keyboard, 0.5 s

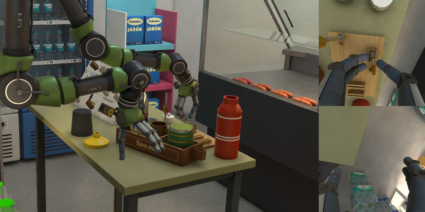R -33 550 1393, 35 91 -22, 78 -41 -47, 126, tips 0 -75 146, 12 74 147, -12 74 147. L 142 593 1931, 0 100 0, 82 0 57, 19, tips 0 18 145, 12 -18 146, -12 -18 147. Base. Camera 666, 1 28 96, 100 -5 0

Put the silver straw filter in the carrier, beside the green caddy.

L> f13
